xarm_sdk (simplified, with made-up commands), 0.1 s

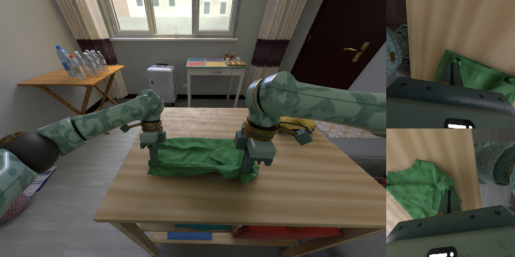R 455 -150 107, -7 0 -100, -99 12 7, 4. L 529 141 30, -43 0 -90, 90 1 -43, 3. Base. Head 0 39. Camera 238 0 424, 78 0 -63, 0 -100 0
right.set_servo_cartesian([455.2, -150.3, 107.1, 176.2, -0.2, -96.9])
right.set_gripper_position(29)
left.set_servo_cartesian([528.9, 141.5, 30.5, -154.7, 0.0, 90.4])
left.set_gripper_position(20)
base.move(0.0, 0.0, 0.0)
head.move(0.0, 39.0)

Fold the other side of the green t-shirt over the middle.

right.set_servo_cartesian([436.2, -150.8, 100.3, 177.7, -0.2, -100.6])
right.set_gripper_position(30)
left.set_servo_cartesian([529.0, 141.3, 30.8, -154.7, 0.0, 90.4])
left.set_gripper_position(27)
base.move(0.2, 0.0, 0.0)
